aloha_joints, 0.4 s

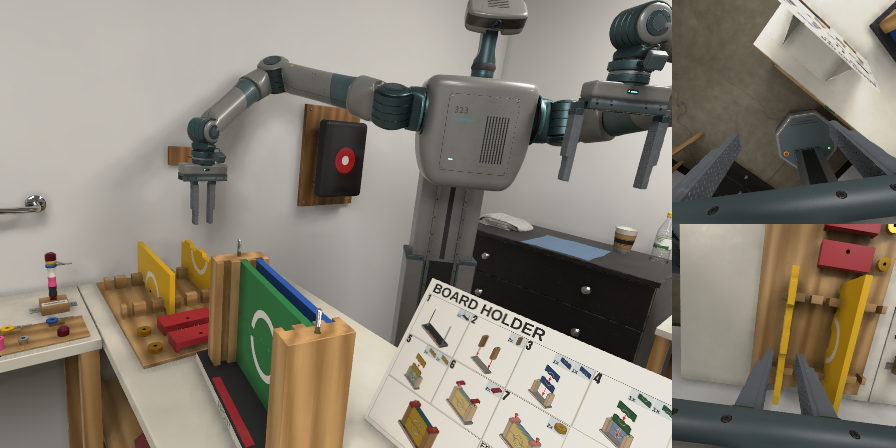R joints 67 123 -104 103 96 -55 -66, 124 -759 227, 0 0 -100, 68 -74 0, 32. L joints 104 35 -83 116 -73 98 -98, 504 134 495, 0 0 -100, 0 -100 0, 128. Torso joints 888. Base. Camera 1304 -317 551, -97 -4 -24, -6 99 10
[1.813, 0.616, -1.447, 2.018, -1.275, 1.718, -1.705, 1.00, 1.177, 2.143, -1.814, 1.790, 1.682, -0.962, -1.156, 0.25, 0.888, 0.000, 0.000, 0.000]

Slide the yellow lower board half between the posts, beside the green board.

[1.813, 0.615, -1.447, 2.018, -1.275, 1.718, -1.704, 1.00, 1.185, 2.118, -1.862, 1.774, 1.669, -0.922, -1.149, 0.25, 0.888, 0.000, 0.000, 0.000]
